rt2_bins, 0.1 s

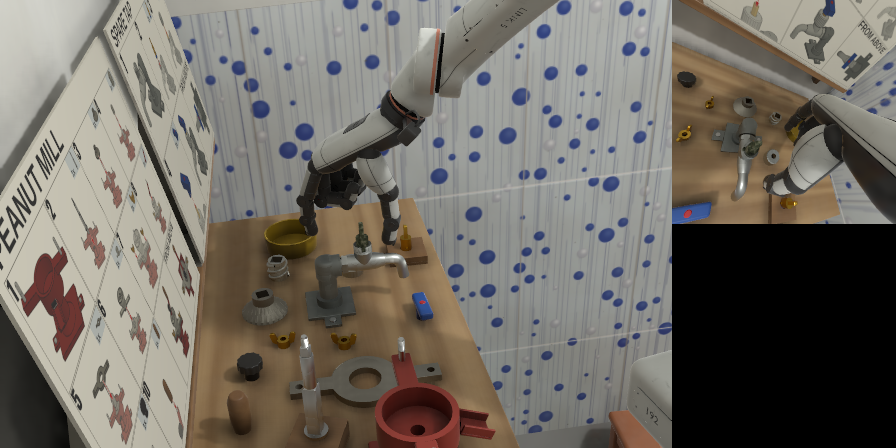R 392 -505 86, 1 -1 -100, 82 -58 2, 67, tips 21 7 177, 22 130 178, 9 62 106, -14 57 93, -31 55 85. Base. Camera 654 479 668, -21 -85 -49, -96 28 -9

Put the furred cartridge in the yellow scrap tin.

0 128 131 131 128 127 133 159 128 129 128 128 126 128 128 128 128 128 128 128 128 128 128 128 128 128
